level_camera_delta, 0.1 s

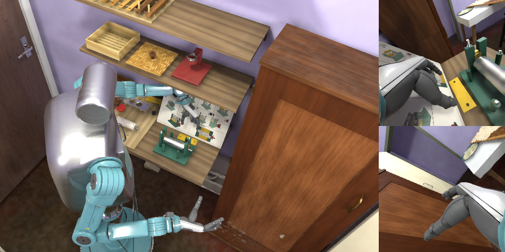R 180 1222 576, 67 -14 73, 73 31 -61, 96, tips 15 -12 123, 21 106 124, 4 106 125. L 116 1430 1179, -9 97 -23, -93 1 37, 51, tips 15 -1 124, 15 -92 125, 6 -44 74. Base. Camera 1534, 6 77 63, 100 -8 0

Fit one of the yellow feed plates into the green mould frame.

R500500500 L498526490500501500501t500500500i500500500m500500500 B500500500
